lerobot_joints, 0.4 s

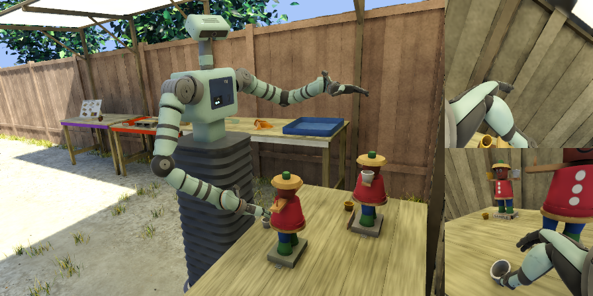R joints 2 35 -54 83 -15 -1 102, 305 -109 81, 0 71 -70, 100 0 0, 59, tips 13 4 105, 18 75 105, 3 75 105. L joints 32 55 -18 100 77 -36 86, 575 223 553, 33 -91 -26, -94 -34 -1, 81, tips 13 28 93, 18 -106 95, 3 -106 94. Torso joints 431. Base. Camera 846 -1110 728, -56 78 -28, 82 56 -8
{"right_j1.pos": 2.1, "right_j2.pos": 35.1, "right_j3.pos": -54.0, "right_j4.pos": 82.7, "right_j5.pos": -15.3, "right_j6.pos": -1.5, "right_j7.pos": 101.9, "right_grip.pos": 73, "right_thumb_x.pos": 12.8, "right_thumb_y.pos": 3.8, "right_thumb_z.pos": 104.8, "right_index_x.pos": 17.8, "right_index_y.pos": 74.9, "right_index_z.pos": 105.3, "right_middle_x.pos": 3.3, "right_middle_y.pos": 75.2, "right_middle_z.pos": 105.2, "left_j1.pos": 32.1, "left_j2.pos": 55.2, "left_j3.pos": -18.3, "left_j4.pos": 100.5, "left_j5.pos": 77.3, "left_j6.pos": -35.9, "left_j7.pos": 86.4, "left_grip.pos": 100, "left_thumb_x.pos": 12.8, "left_thumb_y.pos": 27.5, "left_thumb_z.pos": 93.0, "left_index_x.pos": 17.5, "left_index_y.pos": -105.6, "left_index_z.pos": 95.5, "left_middle_x.pos": 3.4, "left_middle_y.pos": -106.3, "left_middle_z.pos": 94.2, "t1.pos": 431.0, "forward.pos": 0.0, "left.pos": 0.0, "turn_left.pos": 0.0}

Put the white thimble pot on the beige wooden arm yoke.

{"right_j1.pos": 1.4, "right_j2.pos": 33.9, "right_j3.pos": -53.0, "right_j4.pos": 81.2, "right_j5.pos": -16.1, "right_j6.pos": -0.2, "right_j7.pos": 101.0, "right_grip.pos": 73, "right_thumb_x.pos": 12.9, "right_thumb_y.pos": 3.8, "right_thumb_z.pos": 104.8, "right_index_x.pos": 17.8, "right_index_y.pos": 75.0, "right_index_z.pos": 105.3, "right_middle_x.pos": 3.4, "right_middle_y.pos": 75.3, "right_middle_z.pos": 105.2, "left_j1.pos": 32.1, "left_j2.pos": 55.2, "left_j3.pos": -18.3, "left_j4.pos": 100.5, "left_j5.pos": 77.3, "left_j6.pos": -35.9, "left_j7.pos": 86.5, "left_grip.pos": 100, "left_thumb_x.pos": 13.1, "left_thumb_y.pos": 27.4, "left_thumb_z.pos": 93.0, "left_index_x.pos": 18.0, "left_index_y.pos": -107.9, "left_index_z.pos": 92.3, "left_middle_x.pos": 3.5, "left_middle_y.pos": -106.6, "left_middle_z.pos": 93.9, "t1.pos": 431.0, "forward.pos": 0.0, "left.pos": 0.0, "turn_left.pos": 0.0}
